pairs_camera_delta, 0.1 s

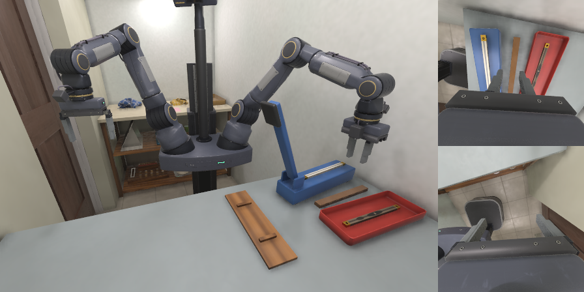R -413 -31 642, 1 91 41, -99 8 -15, 110. L 454 34 648, 7 90 43, 40 37 -84, 36. Base. Camera 445, -1 -91 -41

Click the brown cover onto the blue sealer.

R: position x=+0 y=+0 z=+0 | L: position x=+6 y=+0 z=-7 rotation rx=-1.6 ry=-0.6 rz=+3.3 | base forward=+0 left=+0 turn_left=+0.0
